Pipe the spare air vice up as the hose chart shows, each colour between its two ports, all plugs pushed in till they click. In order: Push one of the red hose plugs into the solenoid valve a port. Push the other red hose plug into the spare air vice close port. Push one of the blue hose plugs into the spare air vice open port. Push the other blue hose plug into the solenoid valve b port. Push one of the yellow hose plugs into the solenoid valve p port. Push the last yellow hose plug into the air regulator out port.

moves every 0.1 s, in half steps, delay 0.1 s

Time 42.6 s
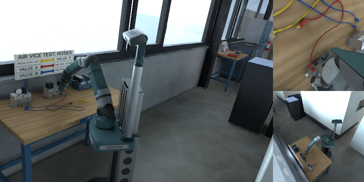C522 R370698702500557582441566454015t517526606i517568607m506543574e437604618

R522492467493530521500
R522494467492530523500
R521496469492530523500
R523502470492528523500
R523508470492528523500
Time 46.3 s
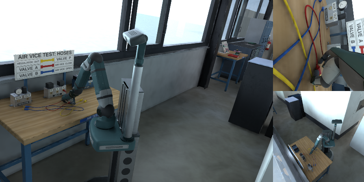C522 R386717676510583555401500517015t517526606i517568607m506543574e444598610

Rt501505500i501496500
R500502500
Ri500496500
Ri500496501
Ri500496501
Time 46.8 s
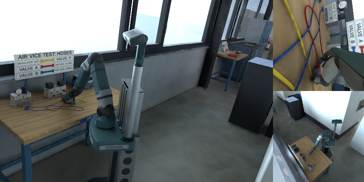C522 R386717676510583555401500517009t518530606i518564607m506543574e444598610

R502504501t500498500i501496500
Rt500496500i501495500
hold
Ri500496500
Ri500496500
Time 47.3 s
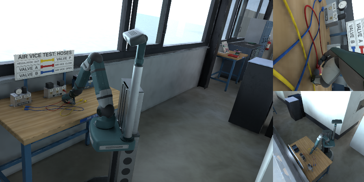C522 R386717676510583555401500517009t518528606i519559607m506543574e444598610

Ri500496501
Ri501496501
Ri501496501
Rt500502500i500499500
Rt500506499i500497498m500500498
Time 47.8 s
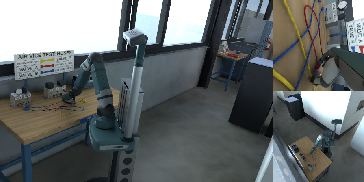C522 R386717676510583555401500517007t518527606i519554608m506543574e444598610

Rt500509497i501494496m500500497
R502502501t501508497i502493496m500500497
R500494500m500500497
R500484500t500505496i501491495m500500497
R502466505503498499500t500503497i500492495m500500497
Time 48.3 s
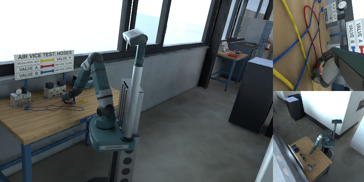C522 R386716676510583554401500517003t518532607i521556608m506544570e444598610

R504452512504496495500t499500498i499495497m500500497
R507454522506492487500t499499499m500500497
R511464536508488482500t499499499m500500497
R515470548510484476500m500500497
R518474553512480472500t500501499
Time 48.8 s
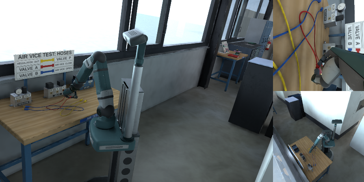C522 R388705682514579560401510510005t518530606i519556608m507544565e449595605

R520476553512480470500m500501498
R522476554510478472500t500503498i501495497
R522476554510478472500t500504498i501494497
R522476554510478472500t500504498i501493496
R523476555510478472500t500505497i502492495
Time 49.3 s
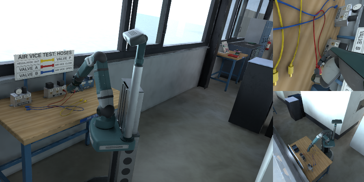C522 R393698697520567571407537492005t518531606i519556608m507545563e450595609

R523478555507476473500t500503497i502492495
R523486557507476473500t500504497
R523494557507476473500t499503498
R523504555505474474500t499504497i501491495
R523508555505474474500t499502497i501492495
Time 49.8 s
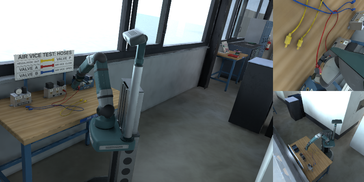C522 R399694712518557580424560475004t519532606i520556608m507545563e450598615

R525510557504474476500t499501498i500493496
R525512557504474476500t499499499i500495497
R525512555504472476500
R525512555502472475500
R523512555502472477500
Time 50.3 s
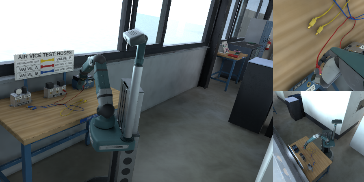C522 R405697727509551586449576460005t518530606i519556607m507545563e448604625

R522514554501472479500
R517520550500476481500
R508528543500482487500
R495540532501488492500
R486544521
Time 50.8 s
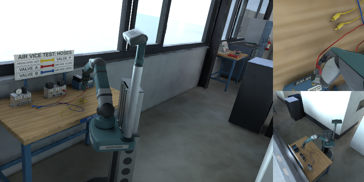C522 R408703741499550586472583451005t518530606i519556607m507545563e446613636

R487536513501498498500
R491526507500498500500
hold
hold
hold
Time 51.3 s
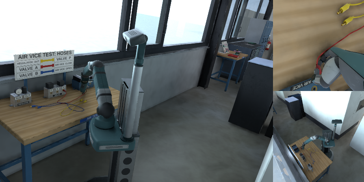C522 R405710743497550586474583451005t518530606i519556607m507545563e444620641

R500500500
R499500502
R500498506
R502496513502502501500
R503494527
R502490537502504501500
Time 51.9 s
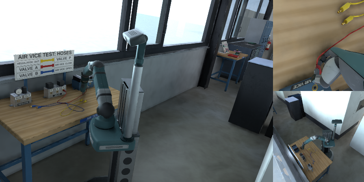C522 R405710745498550587473583451005t518530606i519556607m507545563e444620642

R502492537
R500492532500504500500
R499496521
R498498512
R495498507502500501500
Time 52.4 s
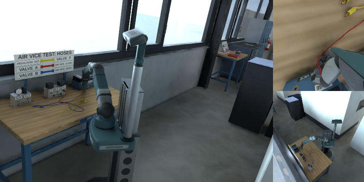C522 R405708753500550587471583452005t518530606i519556607m507545563e443626646

R492500504
R492500506
R492500506
R494500504500500500500
R495500502
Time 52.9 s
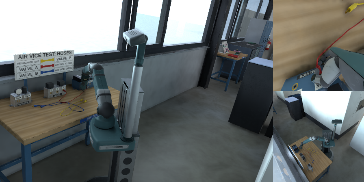C522 R404708755499549587471583453005t518530606i519556607m507545563e443628647

hold
hold
hold
R499498504499502502500t499504498i501493496m500500501
R496498505501504503500t500508496i502490494
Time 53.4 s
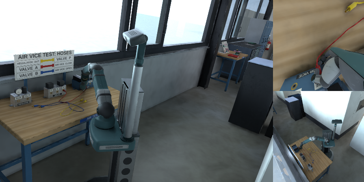C522 R403708755500550587470583453005t518530606i519556607m507545563e442629647

R496498505503504503500t500509496i502489493
R495496507503504503500t500511495i503486491
R493496508t500512493i503483489m500500499
R491498507t500514492i501481487
R489496509t501516490i504479484
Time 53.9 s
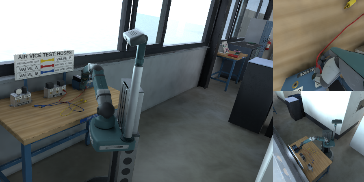C522 R402707757501548587467583455003t518533606i519557608m507545563e442629648

R487494508502500501500t501518489i505477482
R485494512
R482492515i505478483
R482492515t502518488
R483494513
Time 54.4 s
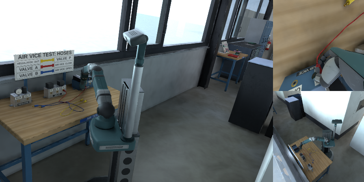C522 R401707758501549587467583454002t519534605i519557608m507545563e441632649

R486492510502500501500
hold
hold
R494496504
R499500502
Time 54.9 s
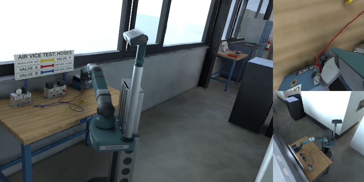C522 R400707758501549587467582454002t520535605i519558608m507545563e441633649

R501500498500500500500
R503500497
R503500499
hold
hold
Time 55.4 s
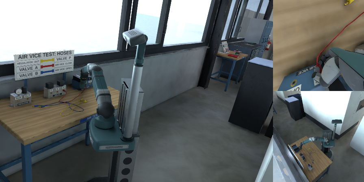C522 R401707758501549587467583454002t520535605i518558609m507545563e441632649

Rt500510495i502487492
Rt501500500i500499500
Rt500498500i497502500
Rt500495501i493504499
R499496497t499489500i497510498m500499503
R496490492t498489501i498512498m500500506
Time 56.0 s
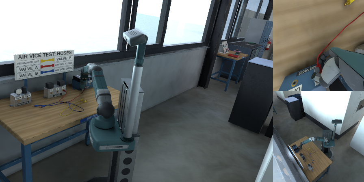C522 R401707758501549587467583454005t520532606i518560609m507545563e441632649

R496480482t498495500i499508499m500500506
R495470473499502502500t499500501i500501500m500500506
R490470463498508506500t499502500m500499505
R485474457497514509500m500499504
R480482453497522514500
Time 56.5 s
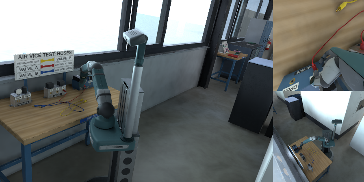C522 R400702752502549587464582455018t517524607i517569608m507544571e442625644

R477488450495528520500
R475492449493530519500
R477492452493530521500
R475492451493530521500m500500501
R475492449493530521500
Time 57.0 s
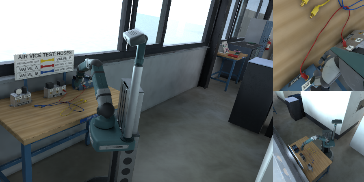C522 R395698739514554583440571463016t517525606i517569608m507543574e441615636

R475492449491530520500
R477490450491530520500
R475490449491528520500
R475492449490528522500
R477492452490530522500
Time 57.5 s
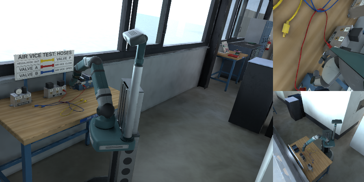C522 R389696725524564572419555478016t517525606i517569608m507543574e441609628

R477492452490528522500
R477492450490528522500
R477490450488528521500
R477490452488528521500
R477492452488528521500
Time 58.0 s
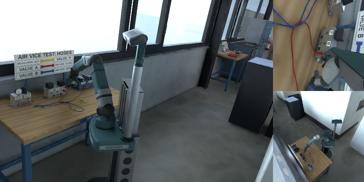C522 R383694711528576559406535498016t517525606i517569608m507543574e442604620

R478492452488526521500
R479494450486526521500
R477498452486526523500
R478502452486528523500
R478508452486526523500
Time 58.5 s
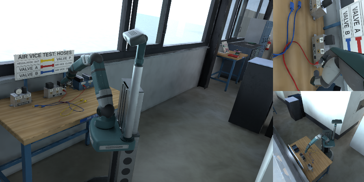C522 R377693698524588542403516520016t517525606i517569608m507543574e444600614

R477512452486526523500
R478512454486526523500
R478512454484526522500
R478512452484526522500
R478512452484524522500
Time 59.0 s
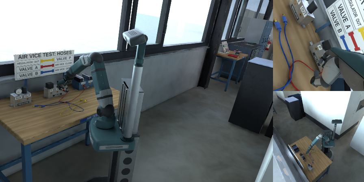C522 R371696684513596524410501543016t517525606i517569608m507543574e444597609

R478514452484524522500
R478514452482524521500
R478514452482524521500
R478514452481524523500
R479514450481524523500
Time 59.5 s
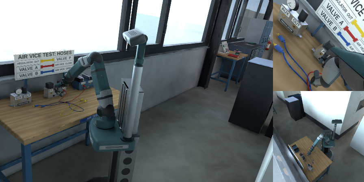C522 R365700671496600507423492564016t517525606i517569608m507543574e444596605

R479514450480522521500
R479514450480522521500
R478516452480522523500
R479516450478522522500
R481516451478520520500
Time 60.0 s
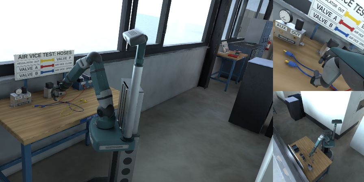C522 R359704658475596492441491580016t517525606i517569608m507543574e443596603

R480516453478520520500
R481514457479518518500
R488508473488510511500
hold
hold
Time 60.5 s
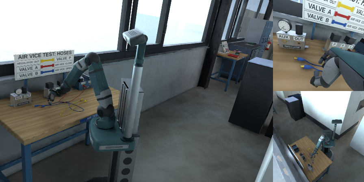C522 R354707646458589481456498590016t517525606i517569608m507543574e440596601

R498500499500500500500
hold
R498502493497504503500
R496504488494506506500
R495502490
hold
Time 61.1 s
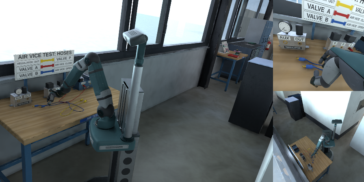C522 R353708645455587480458499591016t517525606i517569608m507543574e440597601

hold
hold
R492504499499500502500
R479506499499502504500
R461510497495502507500
R446512496494504511500
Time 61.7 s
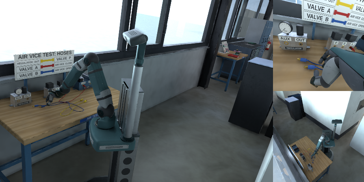C522 R351709644453586479458500591016t517525606i517569608m507543574e438597601

R438516496493504514500
R438516496495504515500
R446518496495504513500
R459522496495502509500
R475520498498502506500
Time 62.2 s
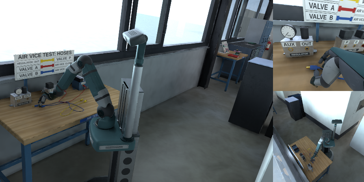C522 R335712643443579476462500592016t517525606i517569608m507543574e427604604

R490516499
R498516499
R500518500500500500500
R500512500
hold
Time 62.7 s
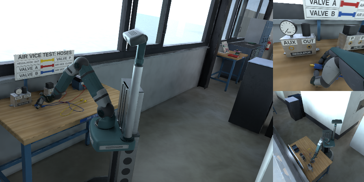C522 R331717643441577476462500592016t517525606i517569608m507543574e422608606

Rm499501500
Ri500499500
Rt500505500i500495500
Rm500500501
R500502500i500495500
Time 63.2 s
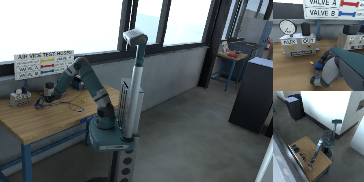C522 R331717643441577476462500592015t517526606i517568608m506544574e422608606

Ri500495500
Rt500501500i500495500
Rt500502500i500495500
Rt500503500i500501500
Rt500503500i500501500
